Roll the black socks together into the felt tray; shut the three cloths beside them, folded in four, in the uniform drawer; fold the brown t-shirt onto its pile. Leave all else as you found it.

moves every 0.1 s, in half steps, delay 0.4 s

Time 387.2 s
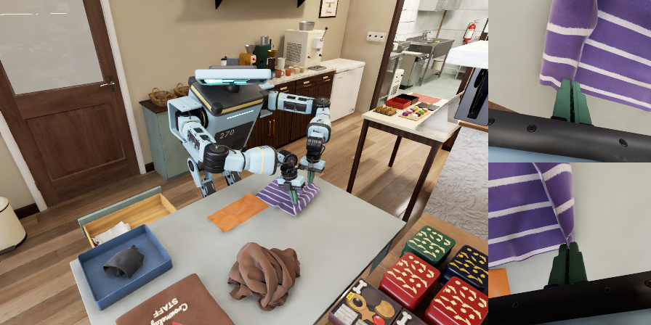C531 R558696492523596484578472445002e472632479 L586698534503600498417504555002e607625607

R460504531495502492500e479504492 L466504528496502496500
R462508529495504492500 L466504528496502494500
R462510531495504492500 L464506529496504494500
R462510529493502491500 L464508527494504496500
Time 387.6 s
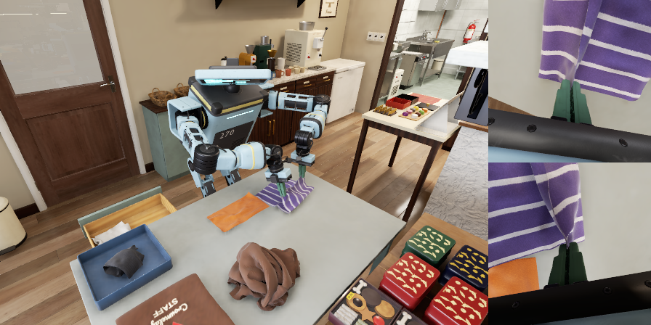C531 R545693501529593478575463444002e463630475 L576695542509599494421511560002e608622611

R460522531493502491500 L462518529494502494500
R457532533493502491500 L459528533494500494500
R457534533493500491500 L460534531494500494500
R459536533492500493500e498530506 L462536531496500494500e492526479
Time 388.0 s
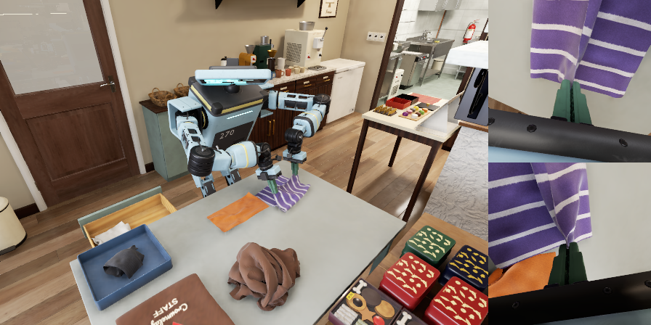C531 R538695507534590474571457444002e460632474 L569696548513599490422516561002e609623611

R464534529494500496500e500528506 L464534527496500496500e492524479
R468528526496500496500e498528506 L468528526498500498500
R472524522496500496500e498526506 L472522522500500498500
R479518516 L479516516
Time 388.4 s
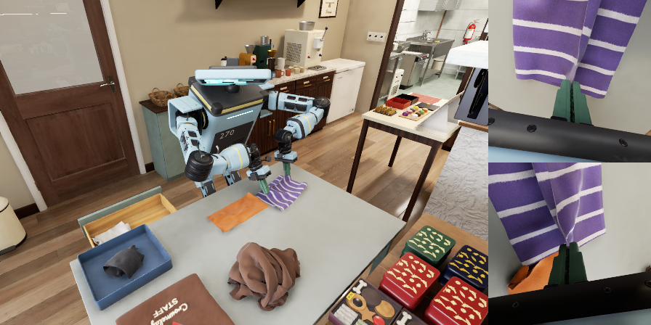C531 R529701514540586469567449446002e457638474 L560701554517597486424522561002e608627609

R489510509 L489510511
hold
R500500500
hold
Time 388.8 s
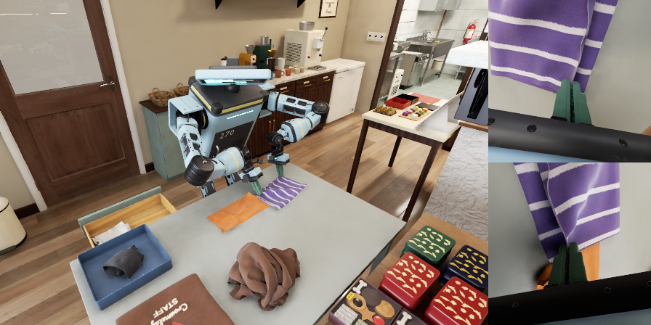C531 R521708520544583465565444448002e457645476 L552708560520597484424526560002e606633605

R498500500 L500500500498500500500
R496502502 L502500506
R492502503 L503500512
R490500503 L503500514
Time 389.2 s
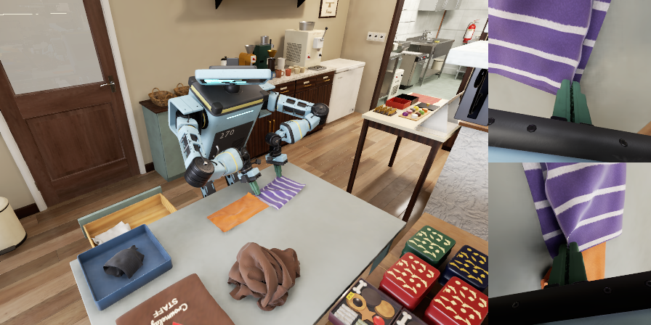C531 R520708521544583465565444448002e457646476 L552709562520597485424525560002e605634605

R492500503 L503502514
R494502502
hold
R498500496
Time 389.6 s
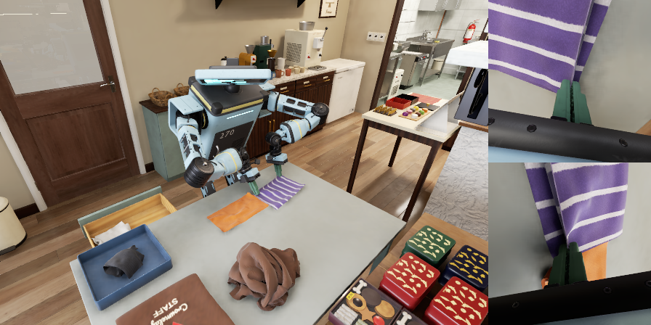C531 R519708522544583465565444448002e456646476 L552709563520597484424526560002e606634607

L502500504
R498500496498500500514 L502500504502500498509
R496500498498500500508 L502500504
R494500502500502500513 L500500504500500500515
R494502506 L498500504
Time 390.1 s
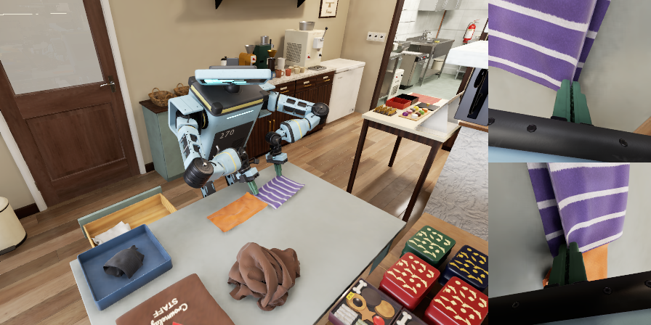C531 R518709522544583466565444449002e456647476 L552709564520597483424526560002e607634608

R491500509500500500506 L496498504
R487500513 L496492504502498500500
R483498517 L496484506502496502504
R481492517 L496478504504494504500
